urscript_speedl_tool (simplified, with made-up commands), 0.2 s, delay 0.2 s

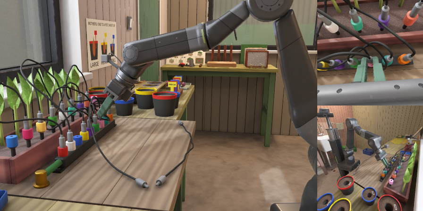R -177 234 954, -58 81 12, 19 0 98, 11. Base. Camera 314, 0 22 98, 100 0 0

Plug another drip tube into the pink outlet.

speedl(in_tool([-0.019, 0.003, 0.028, -0.01, -0.04, 0.00]), a=5)
rq_move(254)
set_base([0.000, 0.000, 0.00])
